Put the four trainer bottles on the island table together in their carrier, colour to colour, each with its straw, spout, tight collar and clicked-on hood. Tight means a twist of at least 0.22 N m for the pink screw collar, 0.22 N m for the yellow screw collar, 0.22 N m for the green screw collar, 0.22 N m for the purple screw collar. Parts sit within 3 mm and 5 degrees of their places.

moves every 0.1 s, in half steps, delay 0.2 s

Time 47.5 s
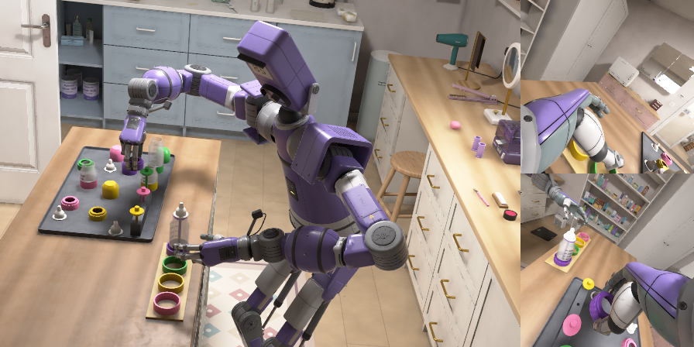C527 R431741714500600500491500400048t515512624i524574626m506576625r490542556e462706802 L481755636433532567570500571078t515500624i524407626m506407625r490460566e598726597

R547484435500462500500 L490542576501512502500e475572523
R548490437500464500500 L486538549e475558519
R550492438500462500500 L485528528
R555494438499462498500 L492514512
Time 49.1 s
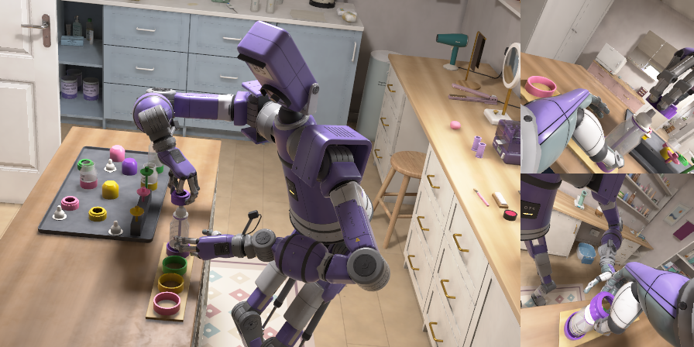C527 R470741668500600500578500438048t515512624i524574626m506576625r490542556e443708752 L479766657439531573577500564078t515500624i524407626m506407625r490460566e593744603

hold
hold
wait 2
R499514503t501518498i499491499m500492498 L490506513t500494500i500503500m500504500
R499528503t502529494i498485497m500487496r500500501 L478512526i500504500m500505500
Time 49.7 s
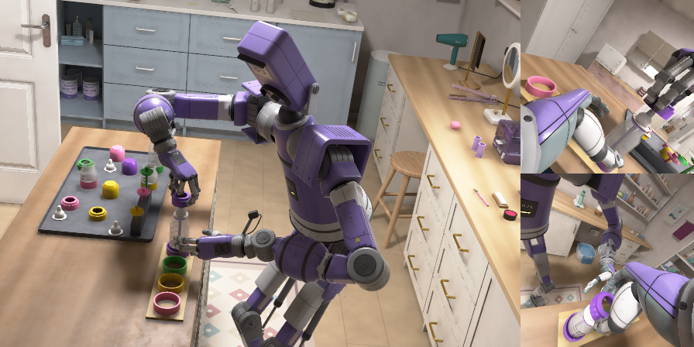C527 R470741668500600500578500437048t515512624i524574626m506576625r490542556e443708752 L479766657439531573577500564078t515500624i524407626m506407625r490460566e593744603

R499536503t503537491i498481495m499483494 L469516535t500494500m500505500
R500538500r500501500 L466516538t500494500i500504500m500505500
R500536500t503538490i498479495m499481494e502512504 L471514536t500495500i500504500m500505500
R500530500i498480495m500482494e502508504 L480510525t500495500i500504500m500505500
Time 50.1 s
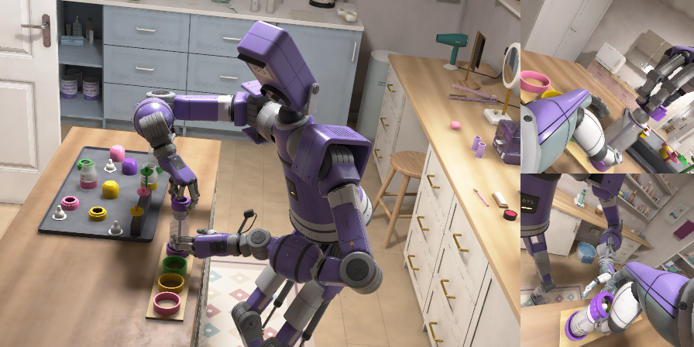C527 R470747668500600500578500437046t515513624i524574626m506575625r490542557e443712753 L474769662439531573577500564068t515494624i524411626m506412625r490460566e585752607

R500524500 L490506513t500495500i500504500m500505500
R500520500 Li500504500m501505500
R500510500 L500500500t500496500i500504500m501505500
Lt500501500i500504500m500501500
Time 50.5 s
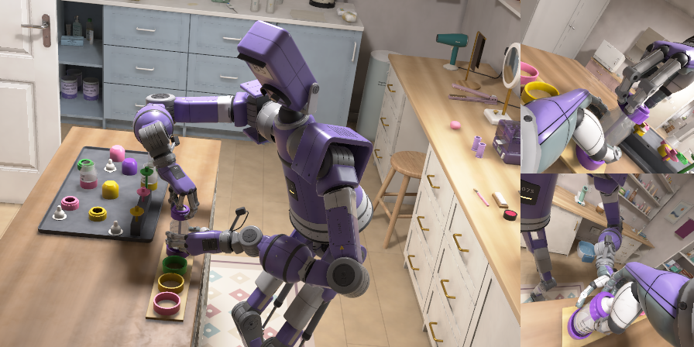C527 R470753668500600500578500437046t515513625i525573626m506575625r490543556e444714753 L470771667439531573577500564056t515488624i524416626m506418625r490460566e582756609

Li500505500
Li500505500
Rt503536491i497482496m500484495 Lt500491500i500503500m500505499r500500499
R499502498500510500500t503533492i497484496m500485495 Lt501477497i499510499m500511498r500500497
R499502498500526500500t503530494i497485497m500487496 Lt502465492i498516497m500517496
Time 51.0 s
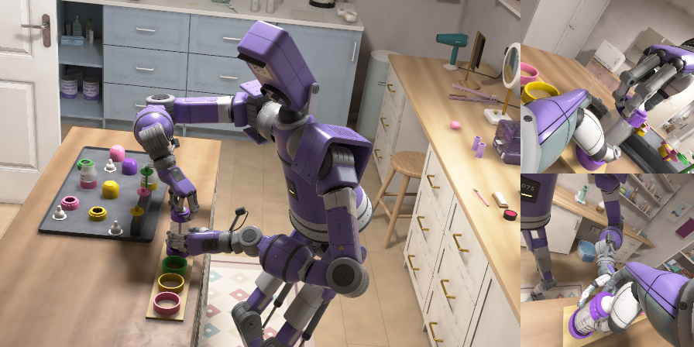C527 R470754668500600500578500437046t515513624i525573626m506575625r490543556e444714753 L470770667439531573577500564053t515488624i524420626m506419625r490460566e582755609

R498502501500556500500t502528495i498486497 Lt503465491i498518497m500518495r500500497
R497502499500582500500t502527495m500488497 Lt503465490i499520496m500520494r500500497
R498502501498594501500t502526495i498486497 Lt503465490
R498502501497598499500t502525495i498487497m500489497 Lr500500497
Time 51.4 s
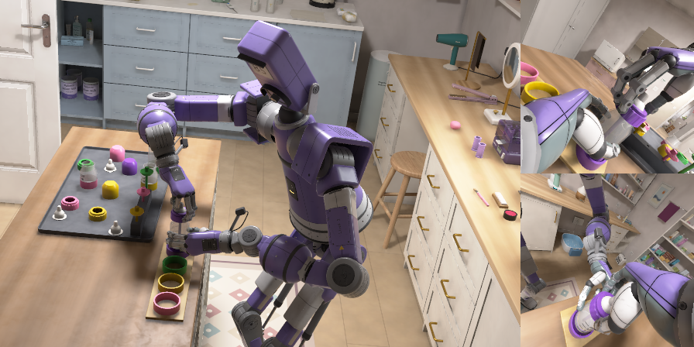C527 R470754668500600501549501413046t515513625i525573626m506575625r490543556e444713760 L470770667439531573577500564049t515484624i524420626m506420625r490460562e582755609

R498504501499596498500t502524496e499490503 Li498520496r500500497
R498504501500596500500
R498502501500596500500 Lm499519495r500499497
R498502501500598500500
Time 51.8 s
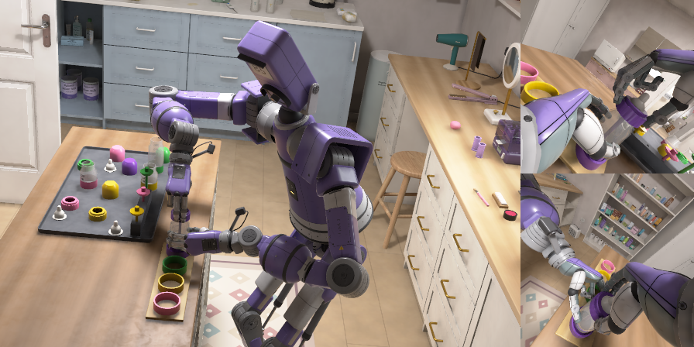C527 R470754668500600500480500402047t515513624i525574626m507575625r490543556e444711761 L470770667439531573577500564049t515485625i524421626m507420625r490459559e582756608

R498504501501596502500i498488497e498504412
R500504500501596502500e504496399 Li498519496r499499499
R500502500502596499500e508464395
R501502502502598499500e516428396
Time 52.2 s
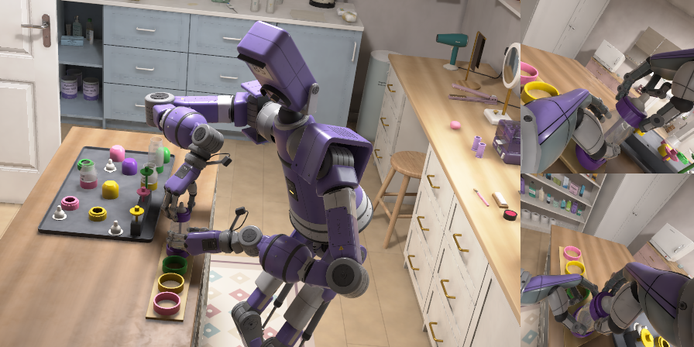C527 R469754668500600499420500439047t515513624i525574625m507575625r490543556e443711744 L470770667439531573577500564049t515485625i524421625m507421625r490458557e582756609

R499504503503598501500e526410401
R499502503503590503500e533416413
R502502504503558501500t503523496i498488498e524448447 Lt504463489r500499500
hold
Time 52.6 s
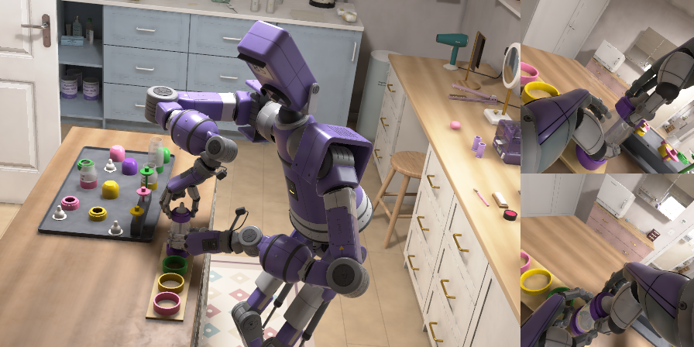C527 R469754668500600499401500511047t514513624i524573625m507575625r490543556e448695724 L471770667439531573577500564049t515485625i524422625m507421625r489458556e582756609

L498500501
R501502502502500499500
hold
Rt502517498i498490498m499492498
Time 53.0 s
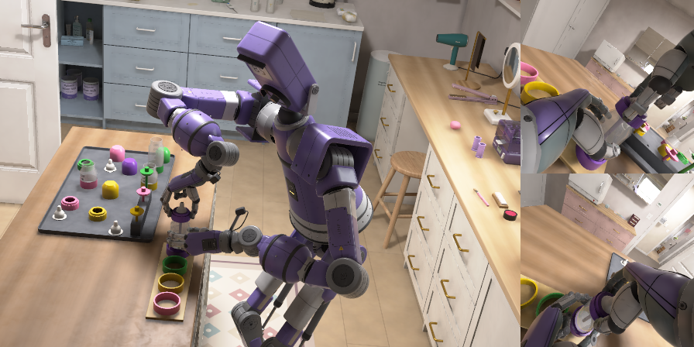C527 R469754669500600499401500515047t515513624i524574626m507575625r490543556e449692722 L470770667439531573577500564049t515485624i524422625m507421625r489457556e582756608

R500502500500496500500t500506500i499497500m500497500e501492502
R502502499500492500500t500499500i500501500m500501500e503486501
R503502501500490500500i500501500e502488504
R503500501502484499500t499498500i500502500m500502500e498494510
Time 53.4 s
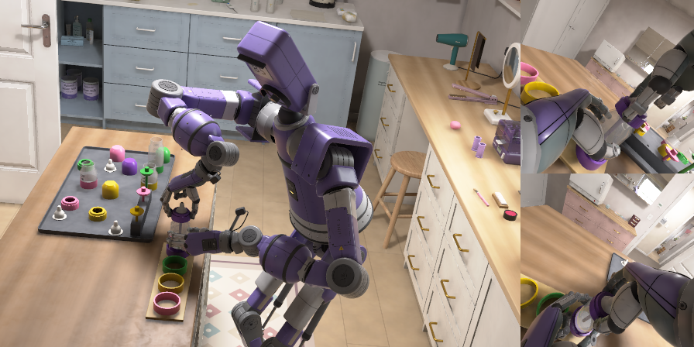C527 R469754668500600500401500512049t516512625i524575626m506576625r490543556e449691722 L470770667439531573577500564049t515485624i524422625m507421625r489457556e582756608

R500500500502450499500t499498500i500502500m500502500
R502500499499412498500t499496500i500506500m500505500r500499501e479490576
R501498502500394500500t500499500i500507499m500505500r500498505
R501498502500392500500t500501500i499506499r500499505e483494611
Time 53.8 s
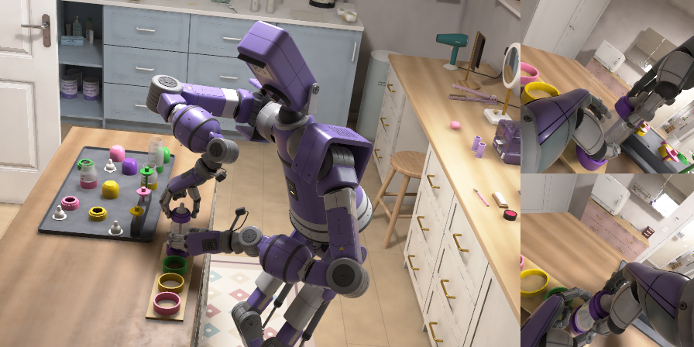C527 R469754668500600500403500475055t515509624i524579626m506579625r490543556e447689731 L470770667439531573577500564049t516485624i524421625m507421625r489457556e582756608

R500498500499392498500i499502500r500499505
R500498500497394499500i500499500r500499505e497510607
R499500503497402499500
R498498501499408498500i500499500r500499503e504496563
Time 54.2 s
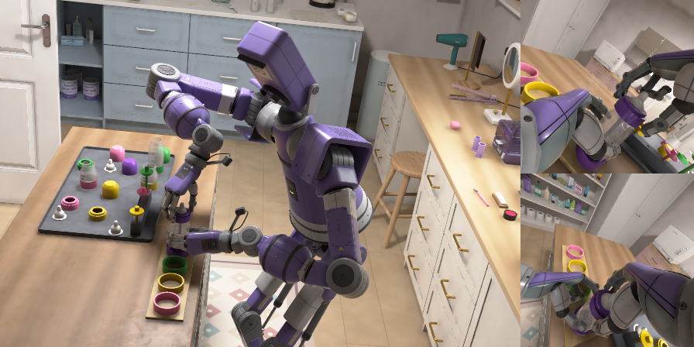C527 R470754669500600501450501413058t515510624i524584625m506583625r490541562e444689754 L470770667439531573577500564049t516485624i524421625m507421625r489457556e582756608

R497498499499414498500
R497498497497420499500r500500501
R497500499497426499500r500500501
R499498498497424499500e492544490
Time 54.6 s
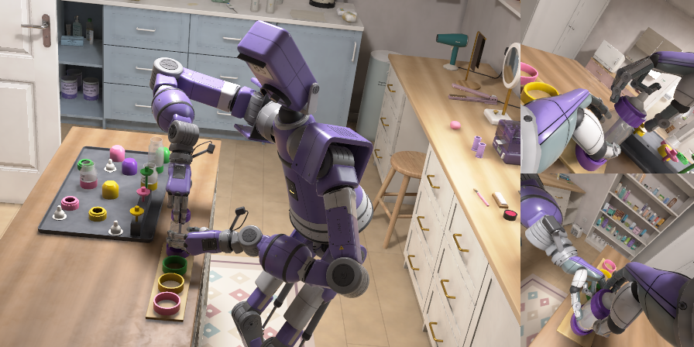C527 R470754669500600501520501402058t515510624i524583625m506583625r490540566e445689762 L470770667439531573577500564049t516485624i524421625m507421625r489457556e582756609

R499498498500418500500e488564477
R499500498500414500500
R499500498500408500500
R500502500500398500500
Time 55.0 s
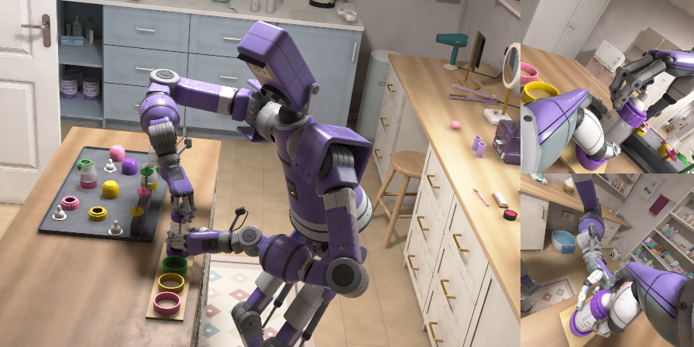C527 R469754669500600500567500426058t515510624i524583625m506583625r490540566e443700757 L470770667439531573577500564049t516485624i524421625m507421625r489457556e582756609

R500500500500394500500e502516406
R502500499502400499500
R501500497501436502500
R499500498501474502500
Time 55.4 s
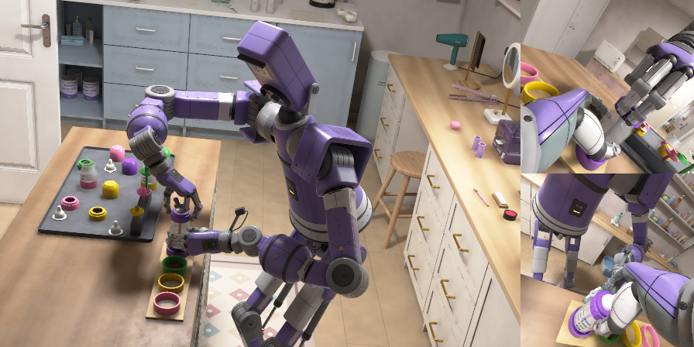C527 R470754669501600500600499492058t515510624i524583625m506583625r490540566e444705739 L470770667439531573577500564049t516485624i524421625m507421625r489457556e582756609

hold
hold
R500502500501504502500t500503500i500497500m500498500
R500502500501506502500t500505500i500495500m500495500
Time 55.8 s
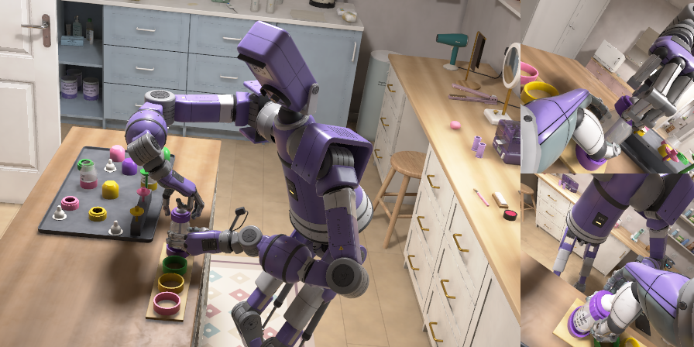C527 R469754668501600500600499503058t515510624i524583625m506583625r490540566e444705736 L470770667439531573577500564049t516485624i524421625m507421625r489457556e582756609

R501500502500506500500i500495500
R500500500500514500500t499504500i500495500m500495500
R500500500500550500500t500499500i500495500m500501500e494492544
R498500501500588500500t500501500i500499500m500499500
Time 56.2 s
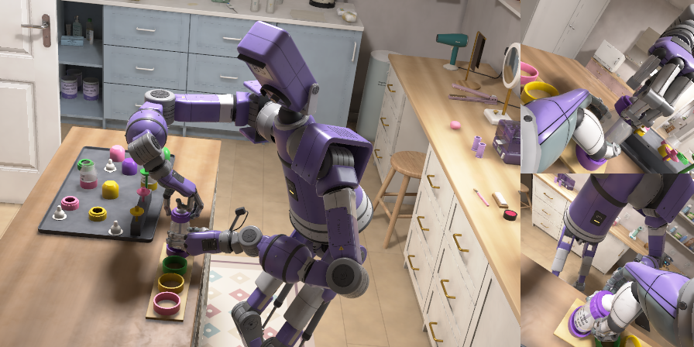C527 R470754668500600500600500497050t515513625i524578625m506579625r490540566e444705738 L470770667439531573577500564049t516485624i524421625m507421625r489457556e582756609

R499500503500606500500t501509499i499497499m500496499r500500499e496482595
R498500501498606501500t502517498i499494499m500492499r500500497
R499500498497598499500t502521497i499491499m500490498e507458569
R500500500497586499500i499490499r500500497
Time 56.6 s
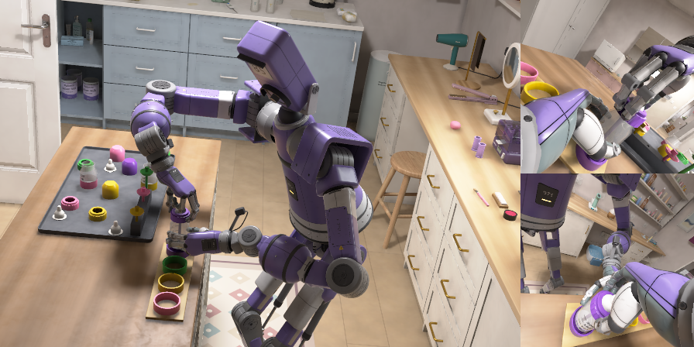C527 R469754669499600501573501432048t515515624i524577625m506579625r490540565e443701755 L470770667439531573577500564049t516485624i524421625m506421625r489457556e582756608

R500500500500580500500t502521496i499488498m499488497r500500497
R501500502500576500500e509454516
R500500500500572500500r500500497e506458504
R500500500500574500500r500501497
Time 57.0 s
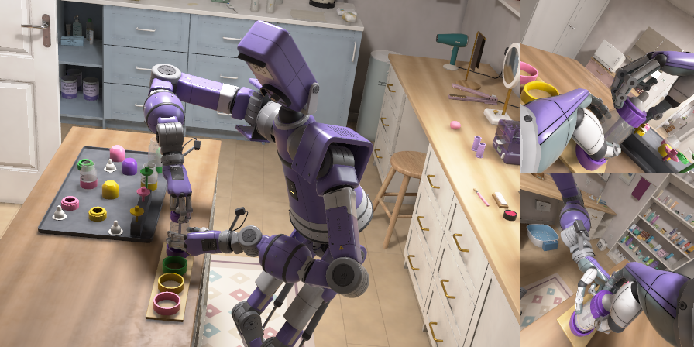C527 R469754669500600501521501402047t515516624i524577625m506578625r490540561e445691762 L470771667439531573577500564049t516485624i524421625m506421625r489457556e582755609

R500500500500582500500
R500500500498588501500r500501497e495496457
R499500498498594501500
R501500497500602500500
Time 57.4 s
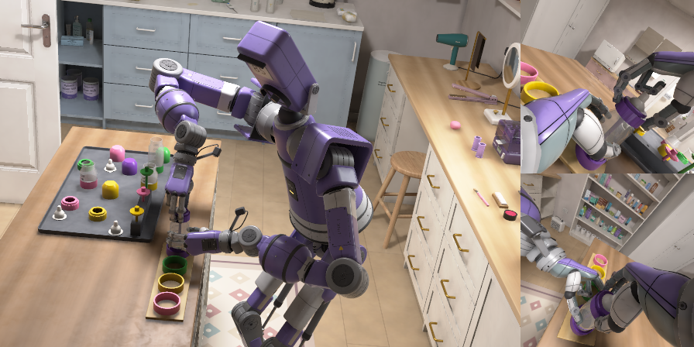C527 R470754669500600500463500407047t515516624i524577625m506578625r490541558e445688757 L470771667439531573577500564049t516485624i524421625m506421625r489457556e582756609

R502502499500608500500r500501499e506494389
R500502500501612502500
R500500500503612501500e525494383
R503502501502610499500e539466391
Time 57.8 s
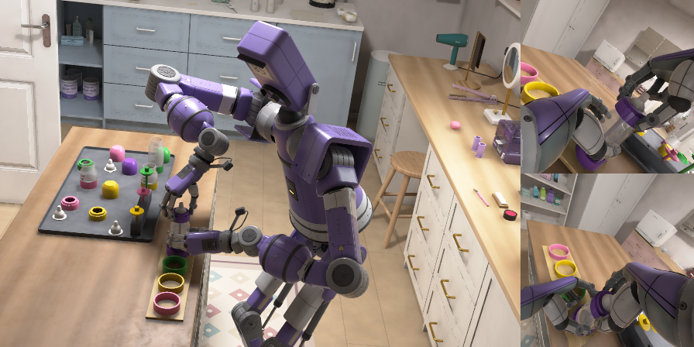C527 R469754668500600499408500460047t515516624i524576625m506578625r490542556e446688736 L470770667439531573577500564049t516485624i524421625m507421625r489457556e582755609

R503500501503576501500e539456427
R503500501503534501500
hold
hold
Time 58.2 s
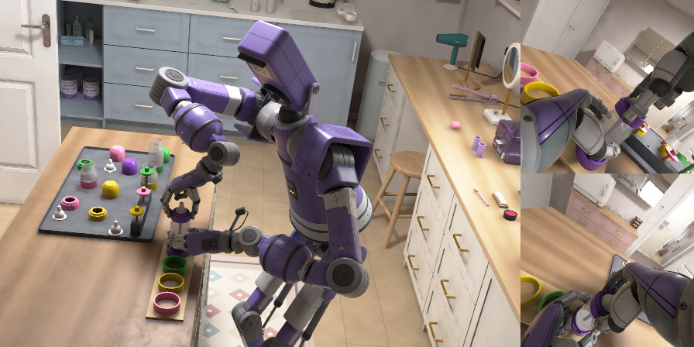C527 R470755668500600500401500514047t516516624i524577625m506578625r490543556e452682721 L471770667439531573577500564049t515485624i524421625m507421625r489457556e582756609

R500500500500496500500t501519497i498490499m501491498
R500500500500492500500t500508499i499496499m500496499
R500500500500490500500t499500500i501500500m499500500
R500500500502484499500t499499500i500501500m499501500
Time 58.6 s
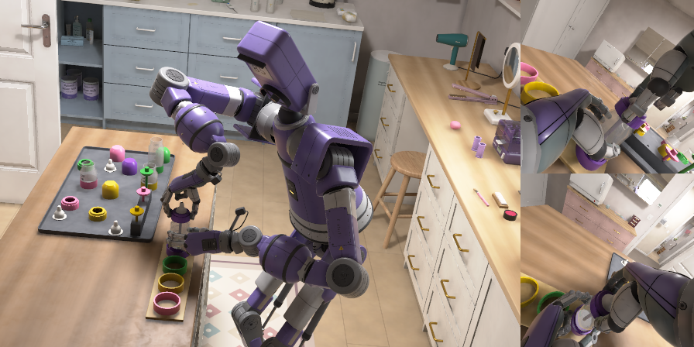C527 R469755669499600500401500511048t516515624i524577625m506578625r490543556e452682721 L470770667439531573577500564049t515485624i524422625m507421625r489457556e582756609

R500500500502450499500t499498500i500501500m500502500e489488537
R500500500499414498500t499498500i500502500m500502500
R499498503499396498500t500497500i500503500m500504500e475494601
R499498503500392500500t500497500i500503500m500502500
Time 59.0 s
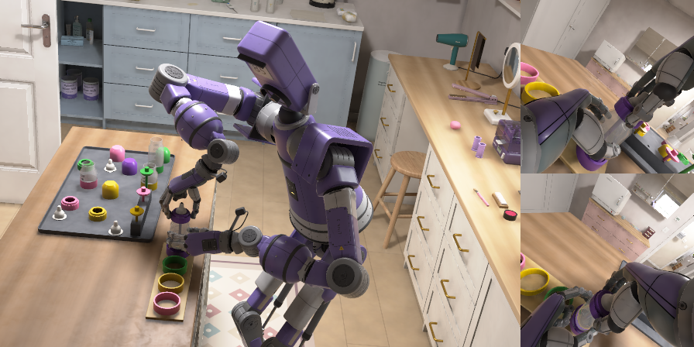C527 R470755668500600500403500475053t516512625i524579625m505580625r490543556e450680729 L470770667439531573577500564049t516485624i524421625m507421625r489457556e582755609

R500498500498390501500t500498500i500503500r500499502e485510615
R500498500497392499500m501500500r500499505
R501500502499402498500t499500500r500497506e503494581
R498500501499412498500i499500500r500498506e511478547
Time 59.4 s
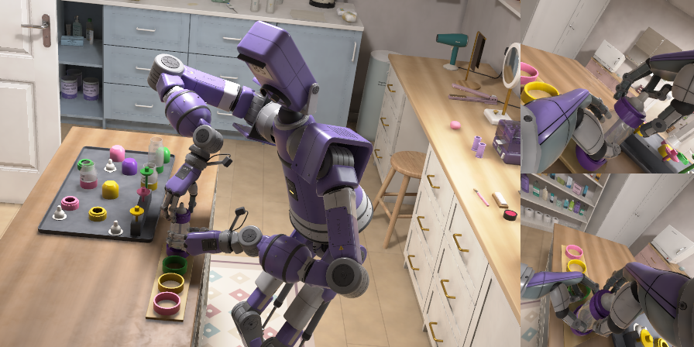C527 R470755669500600501450501413058t516510625i524583625m506583625r490542558e446682752 L470770667439531573577500564049t516485624i524421625m507421625r489457556e582756609

R497498499499422498500r500499505
R497498499497432499500t500501500
R497498497497438499500e493526509
R498498496498442501500e482562509
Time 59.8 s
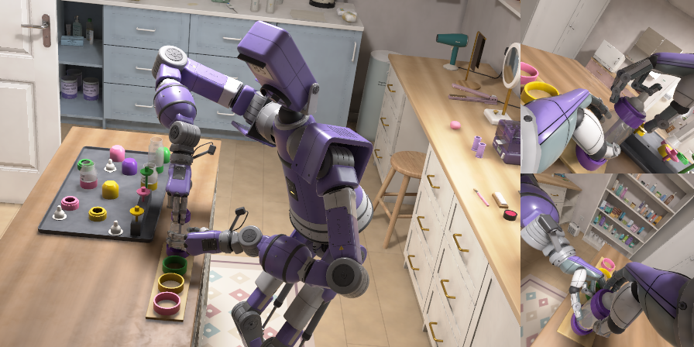C527 R470755669500600501508501400058t515510625i524583625m506583625r490540565e448678759 L470770667439531573577500564049t516485624i524421625m507421625r489457556e582756609

R499500498500432500500r500500501e477592503
R500500500500422500500e481594484
R501502502499410498500
R500500500500400500500
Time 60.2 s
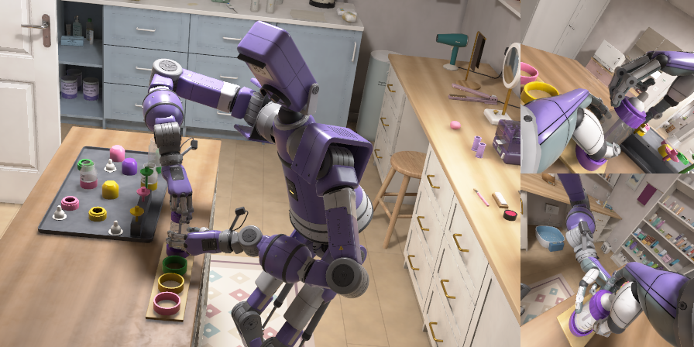C527 R469754669500600500555501416057t515511625i523583625m506583625r490540566e444694759 L470770667439531573577500564049t516485624i524421625m507421625r489457556e582756608

R499500498500392500500e497526415
R501500497500390500500
R502500499500404500500
R502500499501446502500e508498447
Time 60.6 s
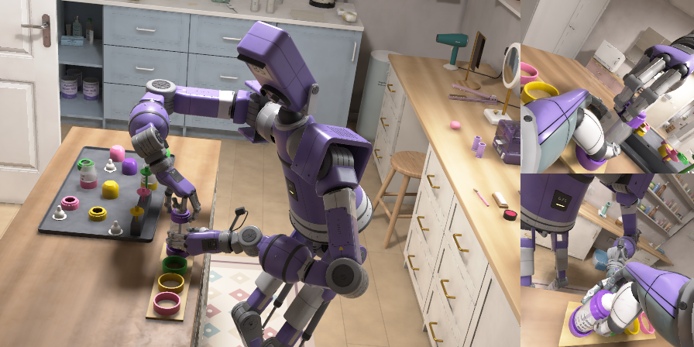C527 R469754669501600499598499479057t515511625i523583625m506583625r490540566e443702743 L470770667439531573577500564049t516485624i524421625m507421625r489457556e582756608

hold
hold
hold
hold
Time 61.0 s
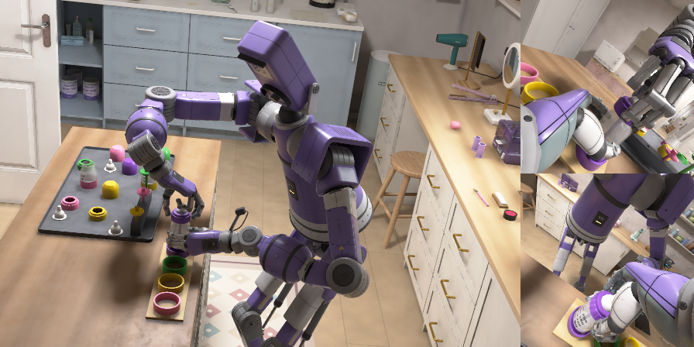C527 R470754669501600500600499503057t515511625i523583625m506583625r490540566e444702736 L470770667439531573577500564049t516485624i524421625m507421625r489457556e582755609

R500500500501502502500i500499500m500499500
R498500501500504500500t500505500i500495500m500495500
R498502501500506500500
R500502500500514500500i500495500m500495500
